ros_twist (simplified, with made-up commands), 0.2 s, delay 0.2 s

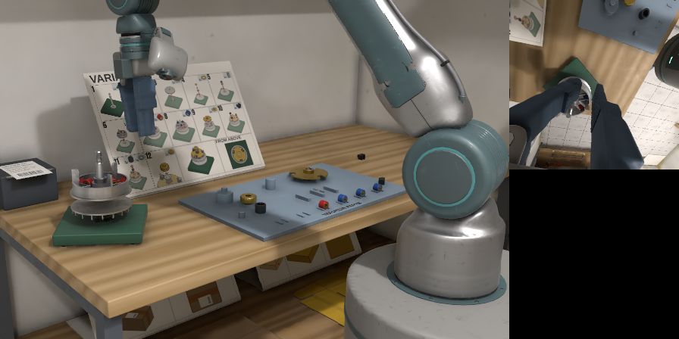R 594 159 194, -11 1 -99, -99 2 11, 22. Base. Camera -404 795 460, 71 -65 -28, -68 -74 1

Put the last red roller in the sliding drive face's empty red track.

twist: {linear: {x: -0.139, y: -0.222, z: -0.089}, angular: {x: 0.00, y: 0.01, z: -1.19}}
gripper: {position: 0.022}
cmd_vel: {linear: {x: 0.000, y: 0.000}, angular: {z: 0.00}}
